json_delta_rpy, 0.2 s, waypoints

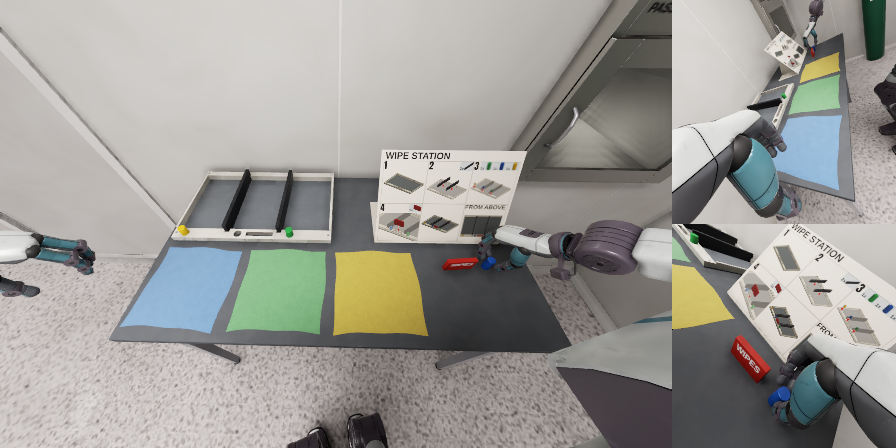R 388 -562 47, 0 -1 -100, 99 16 0, 26, tips 22 34 153, 34 81 155, 9 80 155. L 542 506 194, 0 -1 -100, -35 94 -1, 74, tips 21 -10 153, 30 -105 154, 6 -105 155. Base. Head -15 52. Camera 186 -20 643, 60 -16 -78, -26 -97 0

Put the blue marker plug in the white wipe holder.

{"right": {"position": {"x": 0.0, "y": 0.0, "z": -5.0}, "rotation": {"roll": -0.1, "pitch": 0.0, "yaw": 0.0}, "grip": 0.15, "thumb": {"thumb_x": 0.0, "thumb_y": 4.0, "thumb_z": 0.0}, "index": {"index_x": 0.0, "index_y": -5.0, "index_z": 0.0}, "middle": {"middle_x": 0.0, "middle_y": -6.0, "middle_z": 0.0}}, "left": {"position": {"x": 0.0, "y": 0.2, "z": 0.0}, "thumb": {"thumb_x": 0.1, "thumb_y": 0.6, "thumb_z": -0.3}, "index": {"index_x": 0.0, "index_y": 0.0, "index_z": -0.1}, "middle": {"middle_x": 0.0, "middle_y": -0.7, "middle_z": -0.3}}, "base": {"forward": 0.0, "left": 0.1, "turn_left": 0.0}}
